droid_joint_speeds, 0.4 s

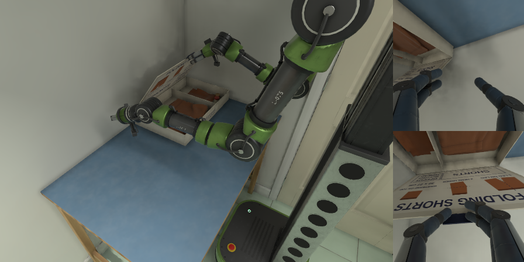R joints -11 3 113 -51 -75 -63, 638 -216 346, 82 0 -58, 0 100 0, 24, tips 0 -21 145, 12 19 147, -12 20 146. L joints 5 8 86 -5 -31 -109, 703 207 225, 64 -49 -59, 61 79 0, 60, tips 0 39 145, 12 -38 146, -12 -38 147. Torso joints 772. Base. Camera 46 737 822, 39 -66 -65, -85 -52 2

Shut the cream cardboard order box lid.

[-0.06, -0.34, 0.04, -0.11, 0.15, 0.30, 0.81, 0.000, 0.000, 0.000, 0.000, 0.000, 0.000, 0.000, 0.000, 0.002, 0.05, -0.19, 0.26, 0.09, -0.06, -0.10, 0.53, 0.000, 0.000, 0.000, 0.000, 0.000, 0.000, 0.000, 0.000, 0.000, 0.000, 0.000, 0.000, 0.000]
